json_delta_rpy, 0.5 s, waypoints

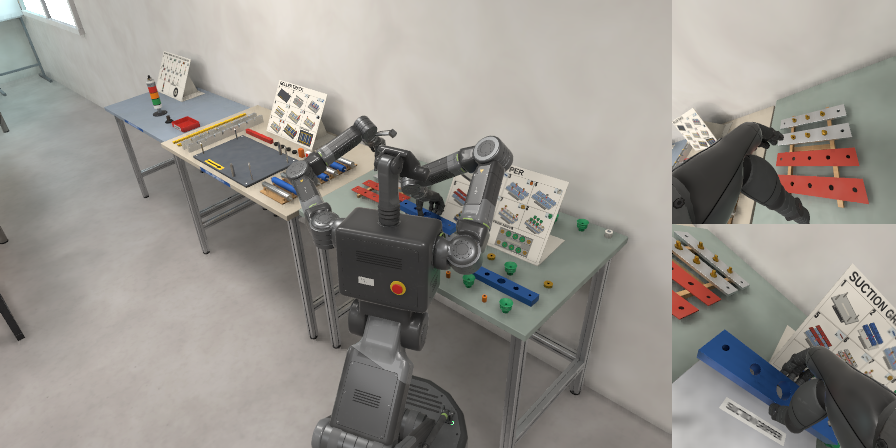R 428 8 950, -1 1 -100, 93 -38 -1, 38, tips 16 22 124, 21 74 126, 5 75 125, -12 75 122, -27 71 109. L 621 264 1044, 0 0 -100, -100 -9 0, 96, tips 15 12 123, 21 -106 124, 4 -106 125, -13 -107 122, -28 -104 102. Base. Camera -1193 -496 2066, 73 40 -55, 42 -90 -11

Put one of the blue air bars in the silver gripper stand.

{"right": {"position": {"x": 0.1, "y": 0.0, "z": -1.6}, "rotation": {"roll": 0.1, "pitch": -0.3, "yaw": -0.1}, "grip": 0.24, "thumb": {"thumb_x": 1.9, "thumb_y": 39.0, "thumb_z": -15.0}, "index": {"index_x": -1.3, "index_y": -23.8, "index_z": -6.4}, "middle": {"middle_x": 0.3, "middle_y": -12.3, "middle_z": -4.0}, "ring": {"ring_x": -0.3, "ring_y": -5.7, "ring_z": -1.3}, "little": {"little_x": 0.0, "little_y": 0.5, "little_z": 0.0}}, "left": {"position": {"x": -0.6, "y": 0.0, "z": 0.3}}}
